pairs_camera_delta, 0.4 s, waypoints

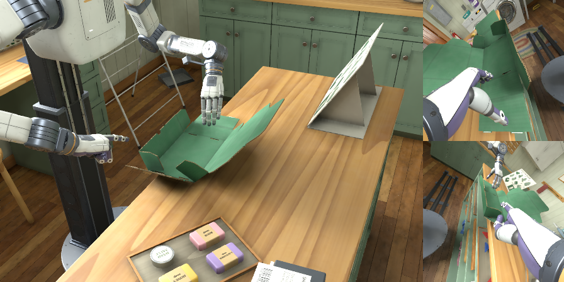R -302 69 1230, 18 75 64, 73 -54 42, 0, tips 25 84 87, 27 144 97, 6 40 64, -10 37 59, -21 38 54. L -11 -94 1568, 3 87 49, 14 -49 86, 96, tips 15 12 123, 21 -106 124, 4 -106 125, -13 -107 122, -28 -103 103. Base. Camera 1624, -3 -84 -55

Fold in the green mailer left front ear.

R: position x=+100 y=-42 z=+49 rotation rx=-3.3 ry=-11.1 rz=-4.1 thumb thumb_x=+0 thumb_y=+0 thumb_z=+0 index index_x=-1 index_y=+0 index_z=+0 middle middle_x=+0 middle_y=+0 middle_z=+0 ring ring_x=+0 ring_y=+0 ring_z=+0 little little_x=+0 little_y=+0 little_z=+0 | L: position x=-50 y=-56 z=+102 rotation rx=-3.9 ry=-9.5 rz=-5.9 thumb thumb_x=+0 thumb_y=+0 thumb_z=+0 middle middle_x=+0 middle_y=+0 middle_z=+0 ring ring_x=+0 ring_y=+0 ring_z=+0 little little_x=+0 little_y=-1 little_z=+0 | base forward=+0 left=+0 turn_left=+0.0
